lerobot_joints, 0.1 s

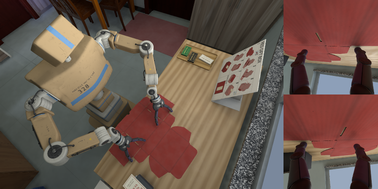R joints 92 27 -108 95 -50 -35 65, 558 -177 24, 63 8 -78, 4 99 14, 126, tips 0 -75 146, 0 74 147. L joints 88 19 -102 76 -42 -22 38, 598 105 25, 57 -26 -78, 25 96 -13, 126, tips 0 75 146, 0 -74 147. Torso joints 414. Base. Camera 701 -179 962, -32 33 -89, 83 54 -10
{"right_j1.pos": 92.1, "right_j2.pos": 26.6, "right_j3.pos": -107.6, "right_j4.pos": 94.5, "right_j5.pos": -49.5, "right_j6.pos": -35.3, "right_j7.pos": 65.0, "right_grip.pos": 100, "right_thumb_x.pos": 0.0, "right_thumb_y.pos": -74.9, "right_thumb_z.pos": 145.9, "right_index_x.pos": 0.0, "right_index_y.pos": 73.7, "right_index_z.pos": 146.7, "left_j1.pos": 87.8, "left_j2.pos": 19.0, "left_j3.pos": -101.6, "left_j4.pos": 76.3, "left_j5.pos": -41.6, "left_j6.pos": -21.6, "left_j7.pos": 38.5, "left_grip.pos": 100, "left_thumb_x.pos": 0.0, "left_thumb_y.pos": 74.7, "left_thumb_z.pos": 146.0, "left_index_x.pos": 0.0, "left_index_y.pos": -74.0, "left_index_z.pos": 146.6, "t1.pos": 414.4, "forward.pos": 0.0, "left.pos": 0.0, "turn_left.pos": 0.0}

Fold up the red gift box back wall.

{"right_j1.pos": 92.0, "right_j2.pos": 26.4, "right_j3.pos": -107.6, "right_j4.pos": 94.7, "right_j5.pos": -49.7, "right_j6.pos": -35.6, "right_j7.pos": 65.3, "right_grip.pos": 100, "right_thumb_x.pos": 0.0, "right_thumb_y.pos": -74.4, "right_thumb_z.pos": 146.1, "right_index_x.pos": 0.0, "right_index_y.pos": 73.6, "right_index_z.pos": 146.8, "left_j1.pos": 87.8, "left_j2.pos": 18.8, "left_j3.pos": -101.5, "left_j4.pos": 76.6, "left_j5.pos": -41.7, "left_j6.pos": -21.9, "left_j7.pos": 38.8, "left_grip.pos": 100, "left_thumb_x.pos": 0.0, "left_thumb_y.pos": 74.6, "left_thumb_z.pos": 146.0, "left_index_x.pos": 0.0, "left_index_y.pos": -74.0, "left_index_z.pos": 146.6, "t1.pos": 414.4, "forward.pos": 0.0, "left.pos": 0.2, "turn_left.pos": 0.0}
